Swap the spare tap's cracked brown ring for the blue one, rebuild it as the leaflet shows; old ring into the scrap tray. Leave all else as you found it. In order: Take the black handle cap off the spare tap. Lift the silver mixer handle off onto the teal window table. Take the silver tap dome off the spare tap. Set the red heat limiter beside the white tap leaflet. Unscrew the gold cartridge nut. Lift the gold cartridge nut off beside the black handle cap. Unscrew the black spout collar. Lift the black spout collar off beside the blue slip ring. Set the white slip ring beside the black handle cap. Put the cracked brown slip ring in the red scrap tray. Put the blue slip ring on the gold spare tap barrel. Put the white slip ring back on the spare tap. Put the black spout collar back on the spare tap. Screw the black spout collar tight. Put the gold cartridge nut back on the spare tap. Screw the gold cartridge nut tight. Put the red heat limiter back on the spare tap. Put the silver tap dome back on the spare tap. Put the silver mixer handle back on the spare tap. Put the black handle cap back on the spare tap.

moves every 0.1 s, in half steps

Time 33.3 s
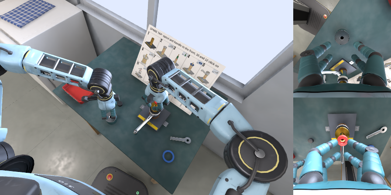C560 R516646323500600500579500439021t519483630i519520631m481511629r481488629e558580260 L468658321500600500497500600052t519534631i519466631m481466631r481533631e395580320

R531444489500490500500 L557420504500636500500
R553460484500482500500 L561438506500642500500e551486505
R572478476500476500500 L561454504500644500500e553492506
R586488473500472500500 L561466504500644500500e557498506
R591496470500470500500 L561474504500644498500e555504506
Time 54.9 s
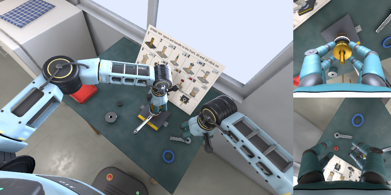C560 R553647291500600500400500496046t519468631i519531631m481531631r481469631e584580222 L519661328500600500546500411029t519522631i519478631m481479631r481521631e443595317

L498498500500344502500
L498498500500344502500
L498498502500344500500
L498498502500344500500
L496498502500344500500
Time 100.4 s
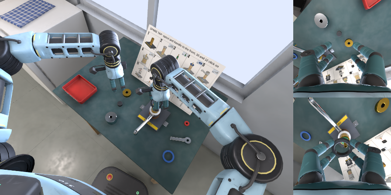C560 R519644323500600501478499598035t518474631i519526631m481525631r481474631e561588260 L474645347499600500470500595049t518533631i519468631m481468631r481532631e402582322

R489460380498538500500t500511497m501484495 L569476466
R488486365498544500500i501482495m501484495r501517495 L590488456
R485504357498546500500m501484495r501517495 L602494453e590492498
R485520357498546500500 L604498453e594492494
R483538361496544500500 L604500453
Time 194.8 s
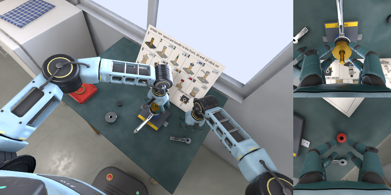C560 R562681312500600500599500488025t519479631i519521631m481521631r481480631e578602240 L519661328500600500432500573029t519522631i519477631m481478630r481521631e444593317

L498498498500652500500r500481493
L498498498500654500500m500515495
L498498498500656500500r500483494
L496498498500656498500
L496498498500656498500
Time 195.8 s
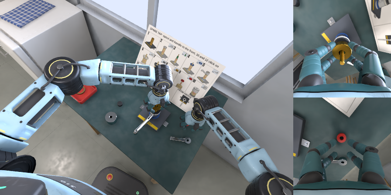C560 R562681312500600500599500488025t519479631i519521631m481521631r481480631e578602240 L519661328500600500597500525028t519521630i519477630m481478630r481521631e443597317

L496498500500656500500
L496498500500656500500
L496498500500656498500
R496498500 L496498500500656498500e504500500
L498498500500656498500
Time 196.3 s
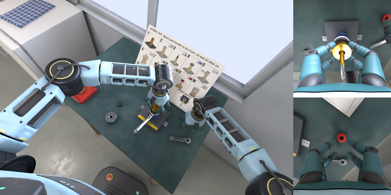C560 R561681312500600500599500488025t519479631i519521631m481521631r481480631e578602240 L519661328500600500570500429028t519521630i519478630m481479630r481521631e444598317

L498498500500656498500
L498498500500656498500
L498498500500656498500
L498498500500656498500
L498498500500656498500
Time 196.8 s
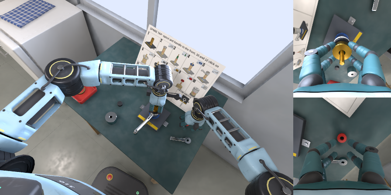C560 R561681312500600500599500488025t519479631i519521631m481521631r481480631e578602241 L519661328500600500474500404028t519521630i519478630m481479630r481521631e443598317

L498498500500656500500
L498498500500656500500
L498498498500648500500
L498498498500610500500
R498498498
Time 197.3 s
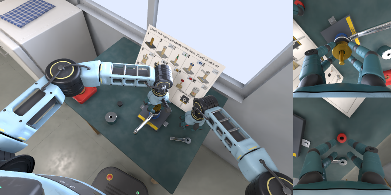C560 R561681312500600500599500488025t519479631i519521631m481521631r481480631e578602241 L519661328499600500407500464028t519521630i519478630m481479630r481521631e444598317

L498498498500528500500
Lt499493497i501514495m501512496r501485495
Lt499494498i501511497m501509497r501488496
Li501511497m501509497r501488496
Lt499495499i501509498m501507498r501491497
L498498498500498500500t500498499i500503499m500503499r500497499
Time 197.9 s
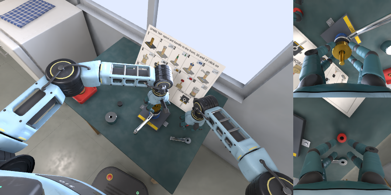C560 R561681312500600500599500488025t519479631i519521631m481521631r481480631e578602241 L519661328499600500404500471029t519522630i519477631m481478630r481521631e444598317

L498498498500492500500t500501500i500499500m500499500r500501500
L498498498500466500500t500503500i500497500m500497500r500503500
L498498498500434500500
L498498498500398500500
L498498498500372500500
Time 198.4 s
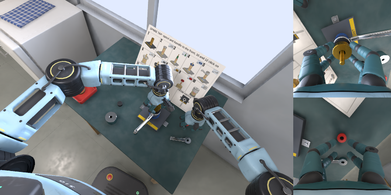C560 R561681312500600500599500488025t519479631i519521631m481521631r481480631e578602241 L519661328499600500421499439035t519525630i519474631m481475630r481525631e444598317

L498498498500356500500
L496500498500348500500
L496500498500344500500
L496500498500344500500
L498498498500344500500m500499500r500501500e502494500
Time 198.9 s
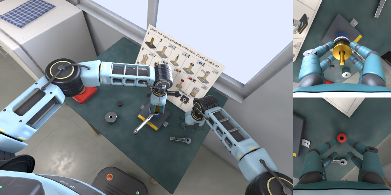C560 R561681312500600500599500488025t519479631i519521631m481521631r481480631e578602241 L519661328500600499510499401035t519525630i519474631m481475630r481525631e443598317

L498498498500344500500
L498498498500344500500t500501500r500502500
L498500498500344502500r500501500
L496498498500344502500i500499500
L496498498500344502500m500499500
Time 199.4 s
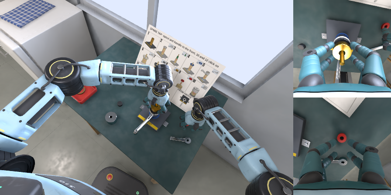C560 R561681312500600500599500488025t519479631i519521631m481521631r481480631e578602241 L519661328500600499591500459036t519526630i519474631m481474630r481526631e444597317

L496498498500344500500r500501500
L498498498500344500500t500501500
L498498500500344500500
L498498500500344502500
L498500498500344502500e506490495
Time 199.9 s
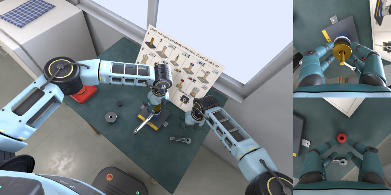C560 R561681312500600500599500488025t519479631i519521631m481521631r481480631e578602241 L519661328500600500581500558038t519527630i519473631m481473630r481527631e443596318

L498500498500344502500
L498500498500344500500
L498498498500344500500
L496498498500346500500
L496498498500346500500
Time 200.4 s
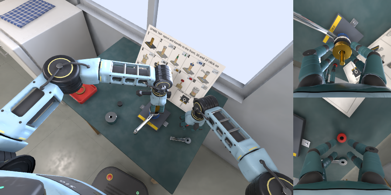C560 R561681312500600500599500488025t519479631i519521631m481521631r481480631e578602241 L519661328500600500491500600038t519527630i519473631m481473630r481527631e444594317

L496498498500344500500
L498498498500346500500
L498498498498358500500
L498498498498376500500
L498498498500398500500
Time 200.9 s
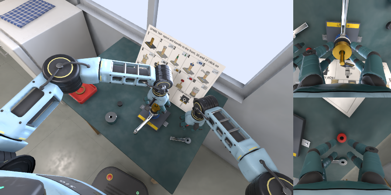C560 R561681312500600500599500488025t519479631i519521631m481521631r481480631e578602241 L519661328500600500414500550038t519527630i519473631m481473630r481527631e444593317

L498500498500418500500
L496500498500446500500
L496500498
hold
hold
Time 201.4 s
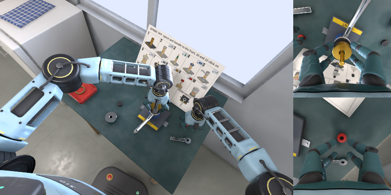C560 R561681312500600500599500488025t519479631i519521631m481521631r481480631e578602241 L519661328500600500403500522038t519527630i519473631m481473630r481527631e444593317

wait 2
L498498498500502500500t500491500i500504500m500504500r500496500
L498498498500510500500
L498498498500540500500t500496500i500504500r500496500
L498498498500574500500t500503500i500504500m500499500r500496500
L498500498500610500500i500499500r500499500
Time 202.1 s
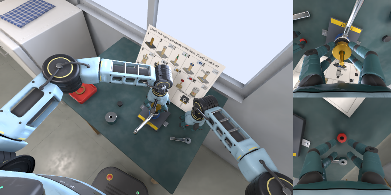C560 R561681312500600500599500488025t519479631i519521631m481521631r481480631e578602241 L519661328500600500407500537031t519523631i519476631m481475631r481524631e444593317

L498500500500634498500t499495499i500506499m500506499r500494499
L498500500500648498500t500489497i500513496m500514496r500487496
L498498498500652498500t500486496i500519494m500518495r500481494
L498498498502654498500
L498498498502656498500i500518494
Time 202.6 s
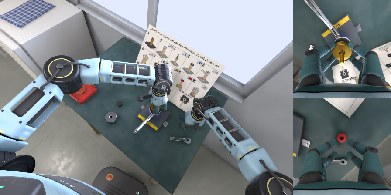C560 R561681312500600500599500488025t519479631i519521631m481521631r481480631e578602241 L519661328500600500476500597027t519521630i519477631m481478630r481522631e444595317

L498498498502656500500
L498498498500656500500
L496498498500656500500
L496498498500656498500
L496498498500656498500
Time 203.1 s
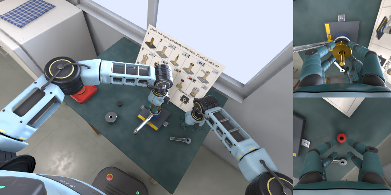C560 R562681312500600500599500488025t519479631i519521631m481521631r481480631e578602240 L519662328500600500572500570027t519520630i519477631m481478630r481522631e444596317

L496498498500656498500
L496498498502656498500
L496498498502656498500
L496498498500656498500
L496498498500656498500
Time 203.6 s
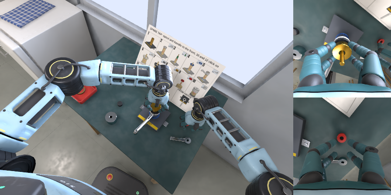C560 R562681312500600500599500488025t519479631i519521631m481521631r481480631e578602240 L519662328500600500596500473027t520521630i519477631m481478630r481522631e443597317

L498498498500656498500
L498498498500656498500
L498498500500656498500
L498498500500656500500
L498498500500656500500
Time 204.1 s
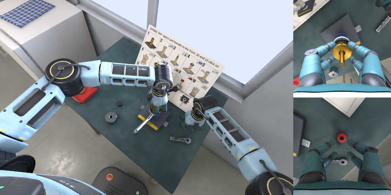C560 R561681312500600500599500488025t519479631i519521631m481521631r481480631e578602241 L519662328500600500525500403027t520521630i519478631m481478630r481522631e444598317

L498498498500656498500
L498498498500656498500
L498498498500656498500
L498498498500656500500
L498498498500648500500
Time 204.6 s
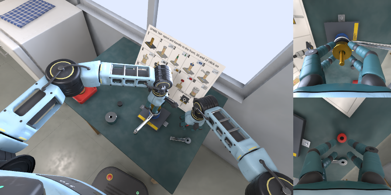C560 R561681312500600500599500488025t519479631i519521631m481521631r481480631e578602241 L519662328500600500429500429027t520521630i519478631m481479630r481522631e443599318

L498498498500610500500
hold
L498498498500528500500
Lt499491498i501515495m501512496r501486495
Lt499493498i501513496m501510497r501489496
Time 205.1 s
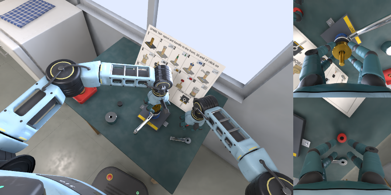C560 R561681312500600500599500488025t519479631i519521631m481521631r481480631e578602241 L519662328500600500404500471027t520521630i519478631m481478630r481522631e443599317

Li501513496m501510497r501489496
R498500498 Lt499495498i501510497m501507498r501491497
R498514498 L498498498500498500500t500498499i500503499m500503499r500497499
R496526498 L498498498500492500500t500501500i500499500m500499500r500501500
R496534498 L498498498500466500500t500503500i500497500m500497500r500503500e504492500
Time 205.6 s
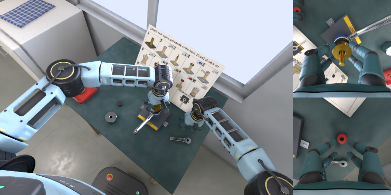C560 R561683312500600500599500488025t519479631i519521631m481521631r481480631e578603241 L519662328500600500405500469031t519523631i519476631m481477630r481524631e444599317

R496530498 L498498498500434500500t500503500i500496500m500497500r500503500
R498520498 L496498498500398500500i500497500
R498510498 L496498498500372500500i500499500
R498504498500500500500 L496498498500354500500m500499500
L498500500500348500500t500501500
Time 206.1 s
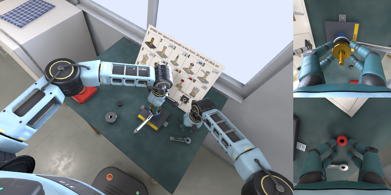C560 R561686312500600500599500488025t519479631i519521631m481521631r481480631e578605242 L519661328500600500450500413036t519525630i519473631m481474630r481526631e444598317

L498500500500344500500
Rr500499500 L498500500500344500500
L498498498500344500500t499501500
L498498500500344500500r500501500
L498498500500344500500m500499500
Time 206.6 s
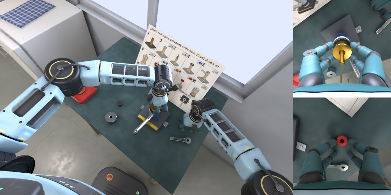C560 R561686312500600500599500488025t519479631i519521631m481521631r481479631e577605242 L519662328500600500550500413037t519527631i519473631m481474630r481527631e444597317

L498498500500344500500i500499500
Rr500499500 L498500498500344500500
L498500498500344500500
L498500498500346502500
L498498500500346502500
